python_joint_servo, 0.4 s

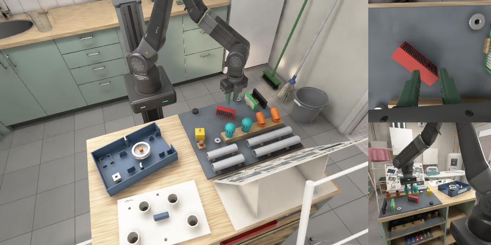R joints -48 36 87 0 56 45, 436 317 101, 1 0 -100, -6 100 0, 26. Torso joints 467. Base. Camera 1084 -108 800, -64 19 -74, 33 94 -5
arm.servo_j([-0.836, 0.628, 1.527, -0.007, 0.984, 0.783])
arm.gripper.move(0.026)
torso.move(0.467)
base.move(0.000, 0.000, 0.000)

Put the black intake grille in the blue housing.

arm.servo_j([-0.977, 0.735, 1.336, 0.001, 1.066, 0.956])
